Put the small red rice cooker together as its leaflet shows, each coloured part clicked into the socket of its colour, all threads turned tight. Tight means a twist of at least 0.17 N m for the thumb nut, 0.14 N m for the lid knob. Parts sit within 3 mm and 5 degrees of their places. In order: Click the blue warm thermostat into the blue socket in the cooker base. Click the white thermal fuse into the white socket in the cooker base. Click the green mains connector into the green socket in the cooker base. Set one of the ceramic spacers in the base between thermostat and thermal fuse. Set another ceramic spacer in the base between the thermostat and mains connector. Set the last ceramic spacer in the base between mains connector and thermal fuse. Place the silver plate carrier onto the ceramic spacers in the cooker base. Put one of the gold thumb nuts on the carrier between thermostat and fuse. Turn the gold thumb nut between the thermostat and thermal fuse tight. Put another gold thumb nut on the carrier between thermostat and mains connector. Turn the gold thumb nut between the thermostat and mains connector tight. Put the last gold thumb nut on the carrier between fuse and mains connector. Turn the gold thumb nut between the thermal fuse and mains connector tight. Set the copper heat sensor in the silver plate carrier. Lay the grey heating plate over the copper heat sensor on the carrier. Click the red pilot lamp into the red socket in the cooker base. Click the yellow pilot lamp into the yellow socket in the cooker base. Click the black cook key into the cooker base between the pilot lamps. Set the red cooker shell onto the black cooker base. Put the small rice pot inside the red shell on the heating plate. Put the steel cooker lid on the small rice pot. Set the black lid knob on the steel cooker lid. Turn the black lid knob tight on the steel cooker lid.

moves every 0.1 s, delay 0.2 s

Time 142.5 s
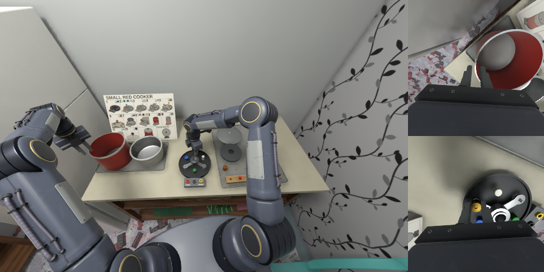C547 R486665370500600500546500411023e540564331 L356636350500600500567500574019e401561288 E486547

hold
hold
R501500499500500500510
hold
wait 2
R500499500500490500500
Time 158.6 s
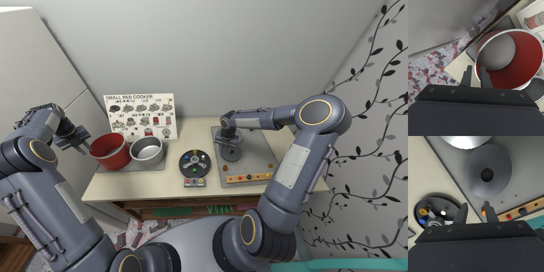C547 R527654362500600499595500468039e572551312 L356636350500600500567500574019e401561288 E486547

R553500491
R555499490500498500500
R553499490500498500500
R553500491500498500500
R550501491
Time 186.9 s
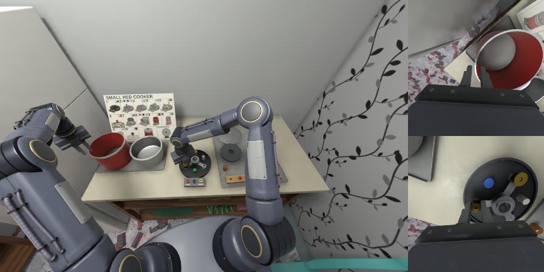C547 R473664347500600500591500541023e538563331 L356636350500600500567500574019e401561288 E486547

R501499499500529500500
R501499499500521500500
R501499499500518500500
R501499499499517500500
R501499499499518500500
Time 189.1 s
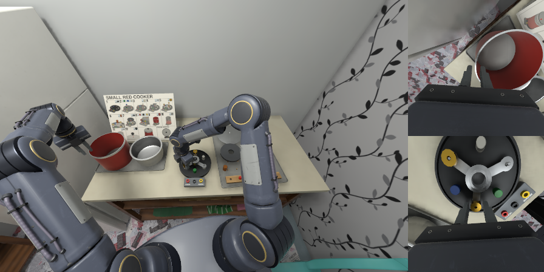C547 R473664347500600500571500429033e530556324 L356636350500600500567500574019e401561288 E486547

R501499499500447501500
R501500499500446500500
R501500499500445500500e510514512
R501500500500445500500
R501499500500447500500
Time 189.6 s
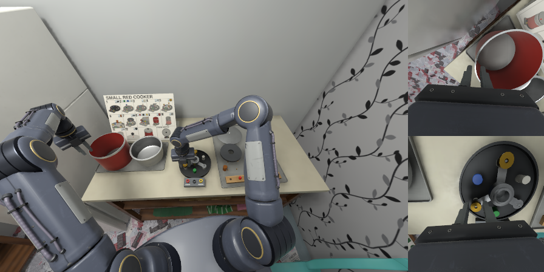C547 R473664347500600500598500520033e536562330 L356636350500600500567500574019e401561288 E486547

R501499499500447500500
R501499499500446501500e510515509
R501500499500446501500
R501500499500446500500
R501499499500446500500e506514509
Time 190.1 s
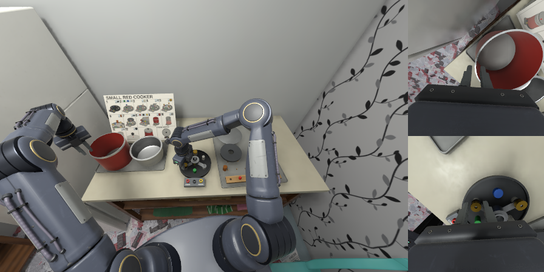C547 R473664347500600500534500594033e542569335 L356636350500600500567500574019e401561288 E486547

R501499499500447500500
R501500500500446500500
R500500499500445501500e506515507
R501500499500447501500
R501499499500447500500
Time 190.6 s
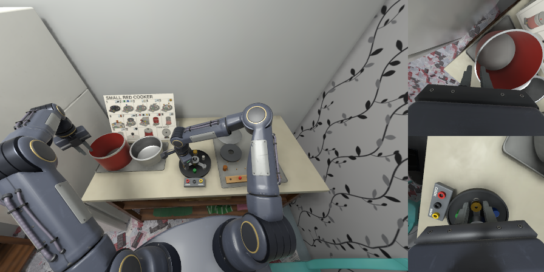C547 R473665347500600499446501584033e545575339 L356637350500600500567500574019e401561288 E486547

R501499499500447500500e504514506
R500499500500445501500
R501500500500446501500
R501499499501446501500e503512504
R501500499501445500500
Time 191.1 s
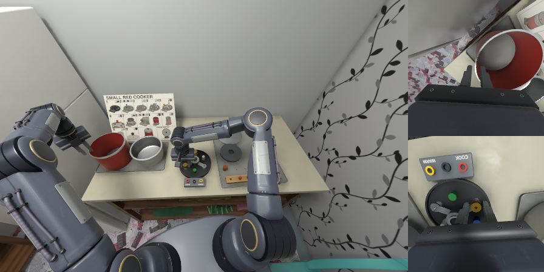C547 R473665347500600499401500489033e548583342 L356636350500600500567500574019e401561288 E486547

R501500499500447500500
R501499499500452500500e502512504
R500499499500471500500
hold
hold
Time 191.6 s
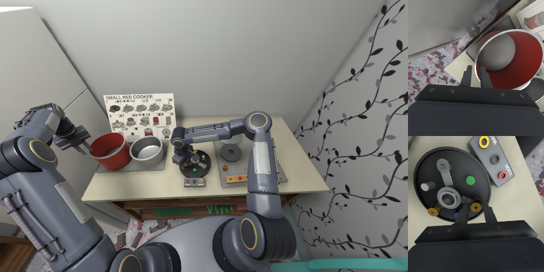C547 R473664347500600500455500411033e550588344 L356636350500600500567500574019e401561288 E486547

hold
R501500499500500501487
hold
R501499500500500500500
hold
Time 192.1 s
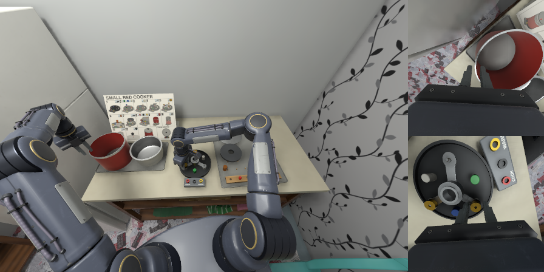C547 R473665347500600500462500407032e550589344 L356637350500600500567500574019e401561288 E486547

R501499499500505500500
R501499499500525500500
R501499499500544500494
R501499499500551500500e497491497
R501499499500549500500
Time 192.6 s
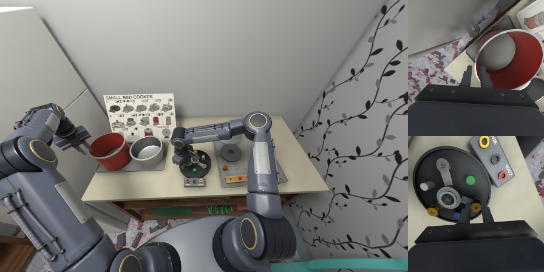C547 R473665347500600500440500420024e550588344 L356637350500600500567500574019e401561288 E486547

R501499499500538500500
R501499499500524500500
R501499499500518500500e498499500
R501499499500518500500
R501499499500518500500
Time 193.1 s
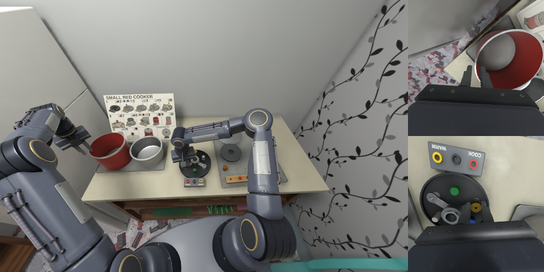C547 R473665347500600500403500477024e548583342 L356636350500600500567500574019e401561288 E486547

R501499499500521499500
R501499499500534499500e496495498
R501499499500546500500
R501499499500551500500
R501499499500553500500e494490495
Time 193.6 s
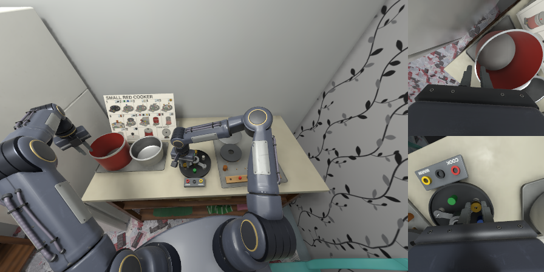C547 R473665347500600500402500519024e547581341 L356637350500600500567500574019e401561288 E486547

R501499499500554500500
R501499499500553500500
R501499499500554499500e493489495
R501499499500552499500
R501499499500553500500
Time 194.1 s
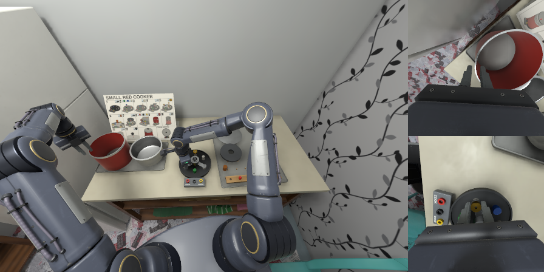C547 R473665347500600500471500596024e545573338 L356636350500600500567500574019e401561288 E486547

R501499499500555500500
R501499499500554500500e493490493
R501499499500552500500
R501499499500552500500
R501499499500554500500
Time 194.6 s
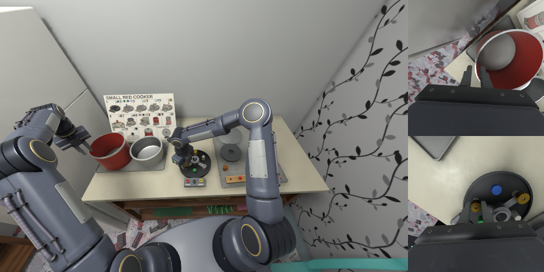C547 R473665347500600500565500576024e540567334 L356637350500600500567500574019e401561288 E486547

R501499499500554500500e491491493
R501499499500554500500
R501499499500553500500
R501499499500554500500
R501499499500553499500e489493491
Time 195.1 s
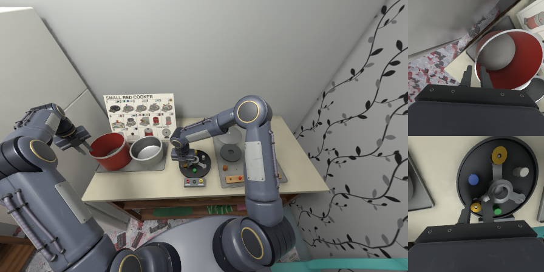C547 R473665347500600500600500496024e535561329 L356637350500600500567500574019e401561288 E486547

R501499499500548499500
R501499499500529500500
R501499499500510500500
hold
hold
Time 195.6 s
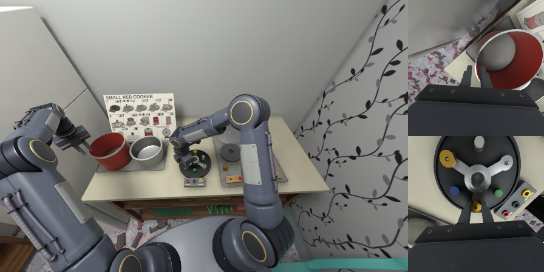C547 R473665347500600500562500421024e530556324 L356636350500600500567500574019e401561288 E486547

R501499499500500500510
R501499499500500500508
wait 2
R501499500500495500500
R501499500500475501500
R501500500500456501500
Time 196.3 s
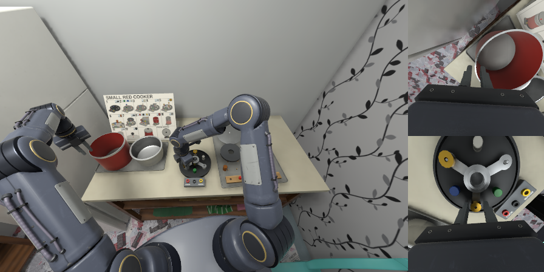C547 R473665347500600500561500421033e530556324 L356636350500600500567500574019e401561288 E486547

R501500499500448500500e512512513
R501499499500447500500
R501499500500447500500
R501500500500447500500
R501500499500446500500e510513511
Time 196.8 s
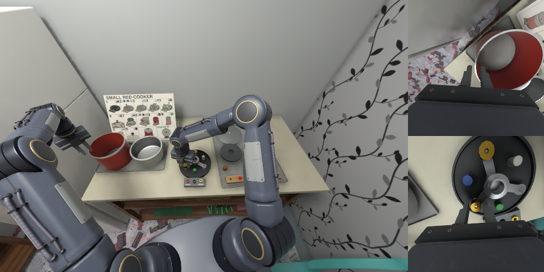C547 R473665347500600500599500485032e535561329 L356636350500600500567500574019e401561288 E486547

R501499499500446501500
R501499499500447501500
R501499499500446500500
R501500499500446500500e508515510
R500500499500446500500
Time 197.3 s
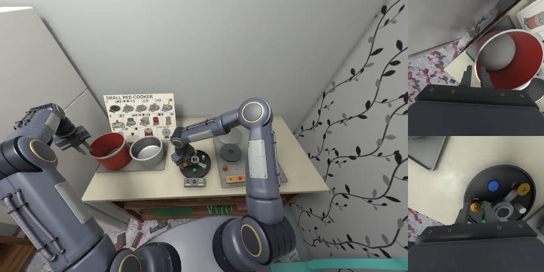C547 R473665347500600500566501575032e540567333 L356636350500600500567500574019e401561288 E486547

R501500500500447500500
R501499500500447500500e507513507
R501499499500446501500
R501499499500446501500
R501499499500447500500e505514507
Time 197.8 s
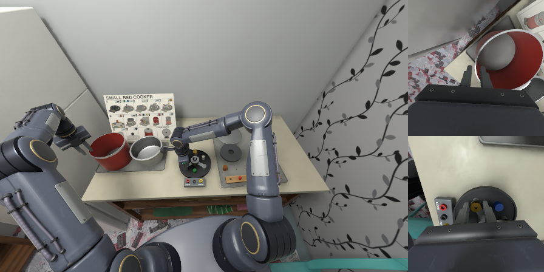C547 R473665347500600499472501596032e544573338 L356637350500600500567500574019e401561288 E486547

R500500499500447500500
R500500500500448501500
R501499500500446501500e505513505
R501499499500446501500
R501500499501446500500e504514505
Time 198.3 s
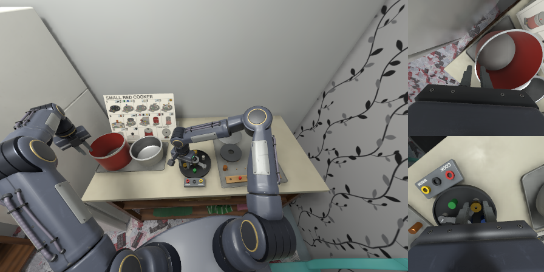C547 R473665347500600499404500527032e547580341 L356637350500600500567500574019e401561288 E486547

R500499499501446500500
R501500499500446500500
R501499499500446501500e503512504
R501500499500452501500
R501500499500472500500
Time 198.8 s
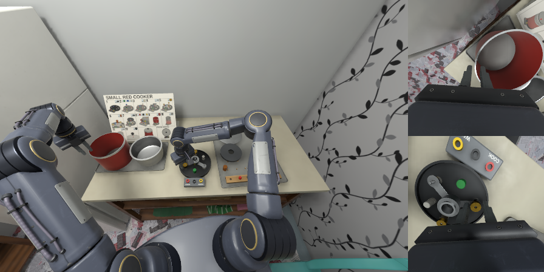C547 R473664347500600500420500440032e549586343 L356636350500600500567500574019e401561288 E486547

R501499500500490500500
hold
hold
R501499499500500500488
hold
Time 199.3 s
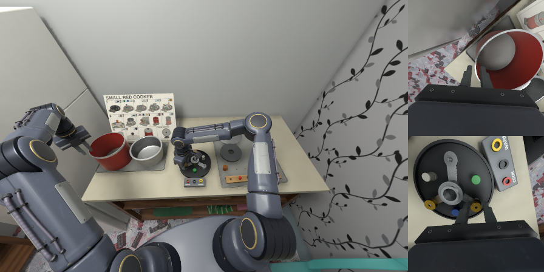C547 R473665347500600500464499407032e550589344 L356636350500600500567500574019e401561288 E486547

hold
hold
R501500499500506500500
R501500499500525500493e498499500
R501500499500544500504
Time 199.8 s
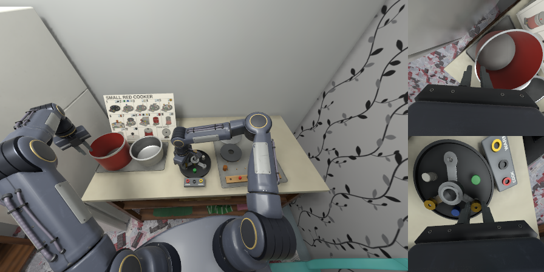C547 R473664347500600499463499407025e550589344 L356636350500600500567500574019e401561288 E486547

R501500499500551499500
R501500499500554499500e496491497
R501500500500554500500
R501500500500554500500
R501500500500553499500e495490496
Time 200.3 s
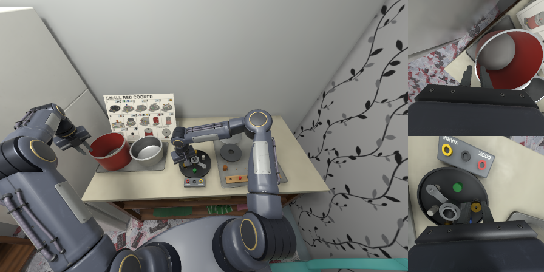C547 R473665347500600499406500466024e549585343 L356637350500600500567500574019e401561288 E486547

R501500500500551499500
R501500500501537499500
R501500500501525500500
R501500499500519500500e499499500
R501500499500518500500
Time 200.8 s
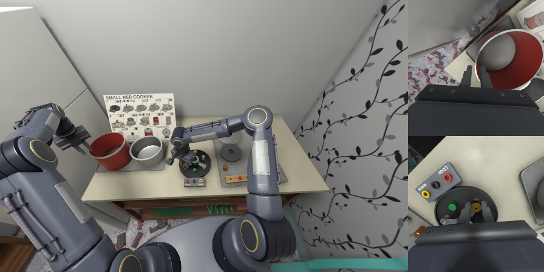C547 R473664347500600500412500548024e547579340 L356636350500600500567500574019e401561288 E486547

R501500499500518500500
R501500499500521500500
R501500499500534500500
R501500499500547500500e495492496
R501500499500552499500
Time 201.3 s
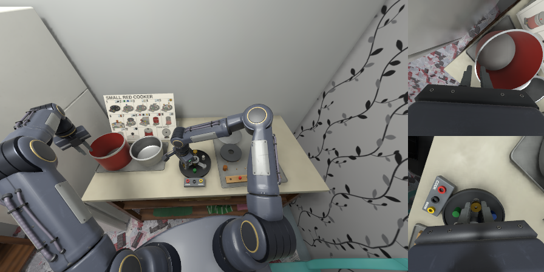C547 R473665347500600500438500578024e546576339 L356636350500600500567500574019e401561288 E486547

R501500499500554499500
R501500499500554500500e493490494
R501500499500554500500
R501500499500554500500
R501500499500554500500
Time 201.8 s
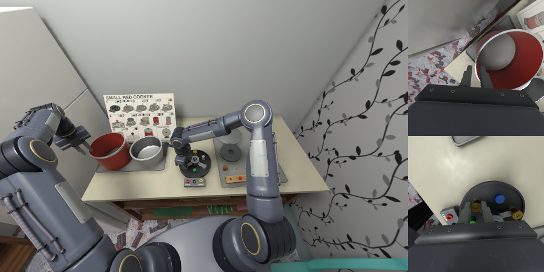C547 R473665347500600500520500598024e543570336 L356636350500600500567500574019e401561288 E486547

R501500499500554500500e491491493
R501500499500554500500
R501500499500553500500
R501500499500554500500
R501500499500554499500e490492493
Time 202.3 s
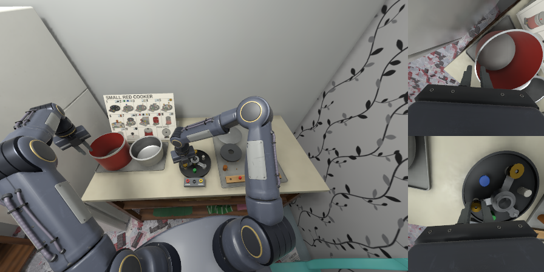C547 R473664347500600500594500535024e538564331 L356636350500600500567500574019e401561288 E486547

R501500499500554499500
R501500499500554500500
R501500499500548500500
R501500499500528500500
R501499499500509500500
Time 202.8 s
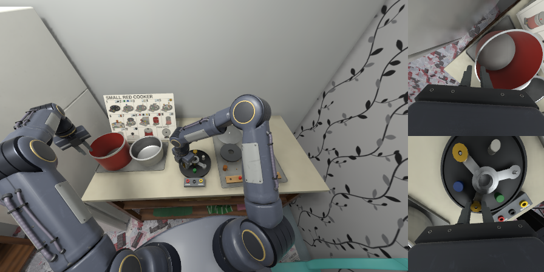C547 R473665347500600500573500431024e532558326 L356636350500600500567500574019e401561288 E486547

hold
hold
R501499499500500500510
R501499499500500500508
hold
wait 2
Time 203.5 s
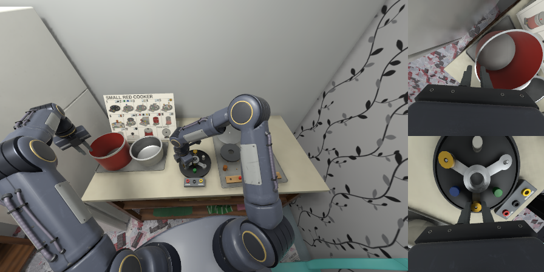C547 R473665347500600500560500420024e530556324 L356636350500600500567500574019e401561288 E486547

hold
R501500500500495500500
R501500500500474500500
R501500499500454500500e512511512
R501499499500445501500
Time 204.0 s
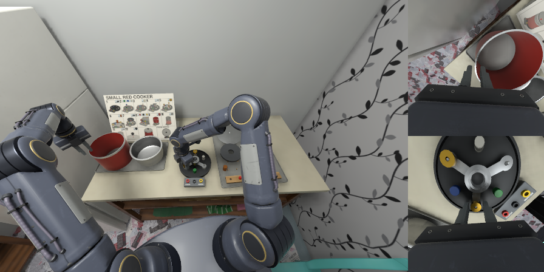C547 R473665347500600500567499425032e530557325 L356636350500600500567500574019e401561288 E486547

R501499500500444501500
R501499499500445500500
R500500499500444500500e510514512
R501500500500444500500
R501500500500444500500
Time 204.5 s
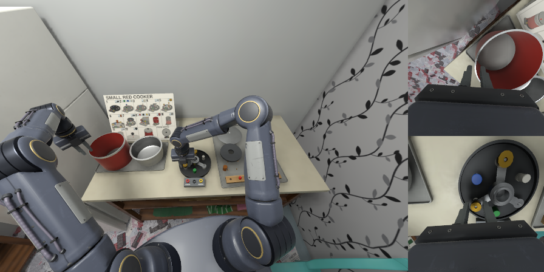C547 R473665347500600500600500508032e536562330 L356636350500600500567500574019e401561288 E486547

R501500499500445500500
R501499499500449501500e509514509
R501499499500469501500
R501500499500489500500
hold
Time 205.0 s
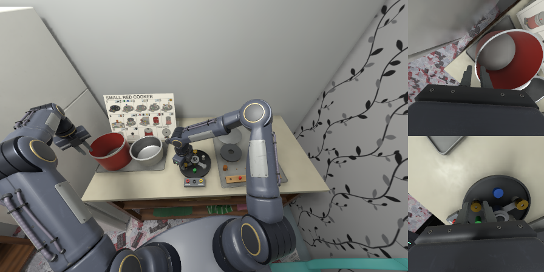C547 R473665347500600499541501591032e541569335 L356636350500600500567500574019e401561288 E486547

hold
R501499500500501500484
hold
hold
hold
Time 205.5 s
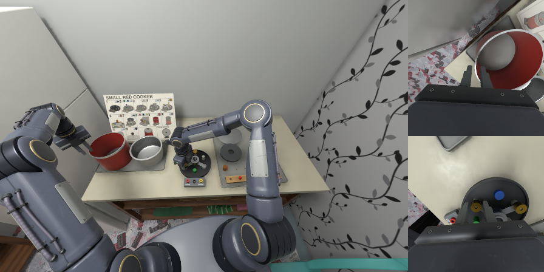C547 R473665347500600499537501593032e542570335 L356636350500600500567500574019e401561288 E486547

hold
hold
R501499499500504500500
R501499499500520500490
R501499499500533500500
R501499499500532500500
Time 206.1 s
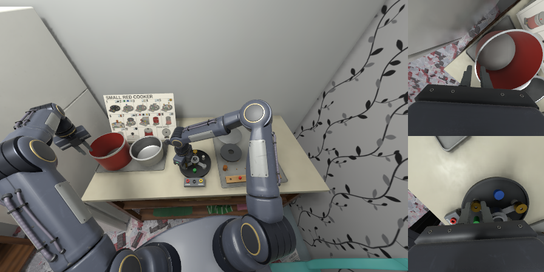C547 R473665347500600499539501592023e542569335 L356636350500600500567500574019e401561288 E486547

R501499499500524500500e497497498
R501499499500520500500
R501499499500518500500
R501499499500513500500
R501499499500500500500
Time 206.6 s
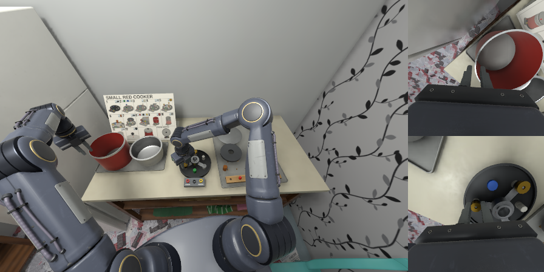C547 R473665347500600499576501564023e540566333 L356636350500600500567500574019e401561288 E486547

hold
hold
hold
hold
hold
hold
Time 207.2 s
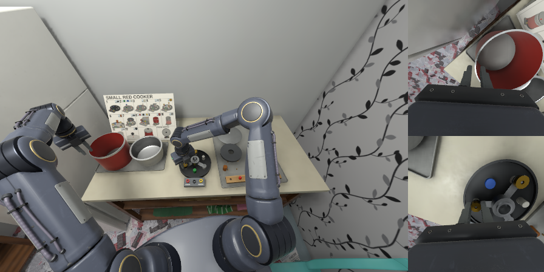C547 R473665347500600499583501556023e539565333 L356636350500600500567500574019e401561288 E486547

hold
R501499499500506500500
R501499499500517500500
R501499499500517500500
R501499499500508500500
R501499499500503500500
hold
